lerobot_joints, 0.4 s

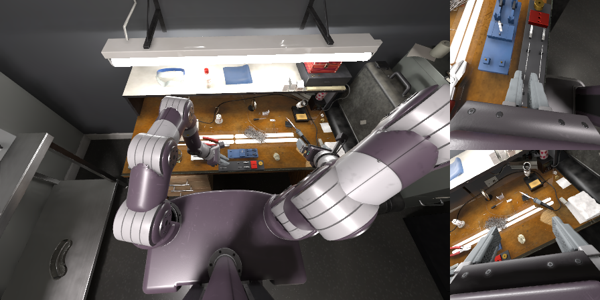R joints 57 -5 48 133 134 49 10, 325 -376 278, 77 -19 -62, -30 -95 -9, 94. L joints -13 62 27 92 102 40 0, 382 -29 35, -1 -65 -76, -100 2 1, 15. Torso joints 760. Base. Camera 7 -5 867, 47 -2 -88, -5 -100 0
{"right_j1.pos": 57.2, "right_j2.pos": -5.3, "right_j3.pos": 48.2, "right_j4.pos": 133.2, "right_j5.pos": 134.2, "right_j6.pos": 49.3, "right_j7.pos": 9.9, "right_grip.pos": 100, "left_j1.pos": -12.6, "left_j2.pos": 61.8, "left_j3.pos": 26.9, "left_j4.pos": 91.6, "left_j5.pos": 101.8, "left_j6.pos": 40.3, "left_j7.pos": -0.1, "left_grip.pos": 16, "t1.pos": 759.9, "forward.pos": 0.0, "left.pos": 0.0, "turn_left.pos": 0.0}

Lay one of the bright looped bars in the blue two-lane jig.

{"right_j1.pos": 57.2, "right_j2.pos": -5.3, "right_j3.pos": 48.2, "right_j4.pos": 133.2, "right_j5.pos": 134.2, "right_j6.pos": 49.3, "right_j7.pos": 9.9, "right_grip.pos": 100, "left_j1.pos": -12.9, "left_j2.pos": 62.6, "left_j3.pos": 27.4, "left_j4.pos": 90.6, "left_j5.pos": 102.9, "left_j6.pos": 39.9, "left_j7.pos": -1.2, "left_grip.pos": 16, "t1.pos": 760.0, "forward.pos": -0.1, "left.pos": 0.0, "turn_left.pos": 0.0}
